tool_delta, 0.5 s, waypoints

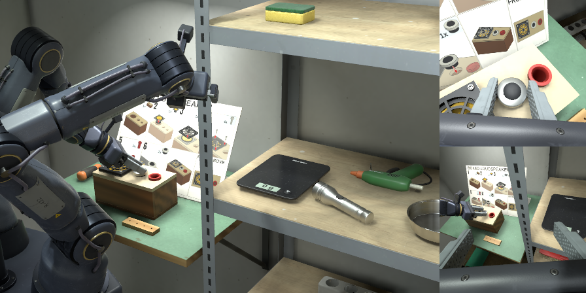R -77 395 1215, 7 50 87, 99 9 -13, 110. L -246 752 1637, 70 66 26, 35 -1 -94, 40. Base. Camera 876, -1 39 92, 100 2 0

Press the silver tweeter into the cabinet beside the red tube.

R499500498 L489500509501499500490 B500500500
